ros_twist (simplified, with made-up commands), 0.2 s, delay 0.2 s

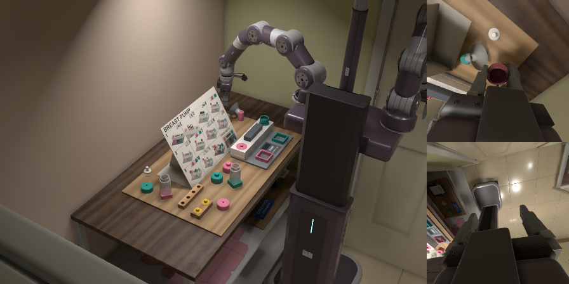R 288 -198 1140, 0 0 -100, 0 -100 0, 94. L 162 652 988, 1 2 -100, 92 40 1, 44. Base. Camera -1659 -435 2250, 69 44 -58, 54 -84 0

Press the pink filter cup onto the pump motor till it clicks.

right_twist: {linear: {x: 0.000, y: 0.000, z: 0.000}, angular: {x: 0.00, y: 0.00, z: 0.00}}
right_gripper: {position: 0.094}
left_twist: {linear: {x: -0.141, y: -0.178, z: 0.029}, angular: {x: 0.00, y: 0.00, z: 0.00}}
left_gripper: {position: 0.034}
cmd_vel: {linear: {x: 0.000, y: 0.000}, angular: {z: 0.00}}
